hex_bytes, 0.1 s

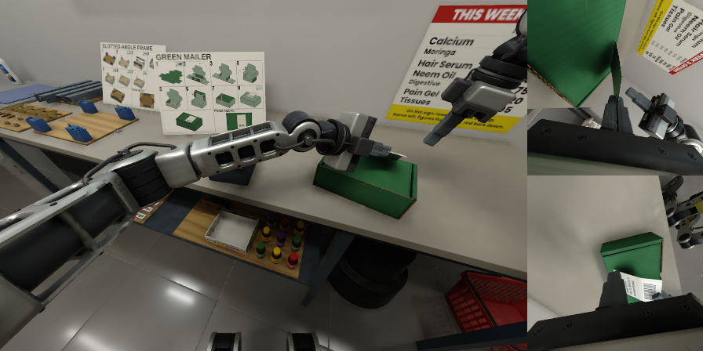R 377 203 346, -15 98 10, -55 0 -83, 0. L 263 220 327, 94 30 15, 23 -91 35, 0. Base. Head 0 42. Camera 364, 0 67 74, 100 0 0

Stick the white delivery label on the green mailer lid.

800800800800800800FFF812807806800800800FFE800800800800800
